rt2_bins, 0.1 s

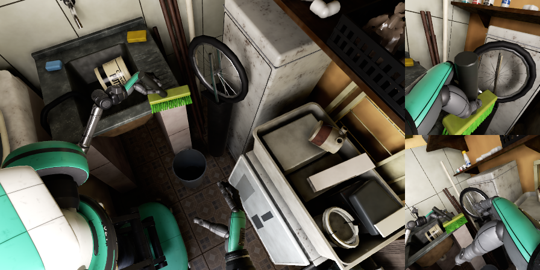R 406 -37 1168, -37 85 -38, 82 49 29, 96, tips 15 -12 123, 21 106 124, 4 106 125, -13 107 122, -28 104 102. L 402 484 1058, 79 -26 -56, -47 -84 -28, 16, tips 15 -27 124, 21 -53 125, 4 -61 123, -13 -58 120, -28 -56 109. Camera 356 -141 1820, 15 41 -90, 92 -38 -2

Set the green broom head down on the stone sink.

0 128 128 128 128 128 128 0 128 128 128 128 128 128 128 128 128 128 128 128 128 128 128 128 138 130 126 128 132 253 128 128 128 128 128 128 128 128 128 128 128 128 128 128 128
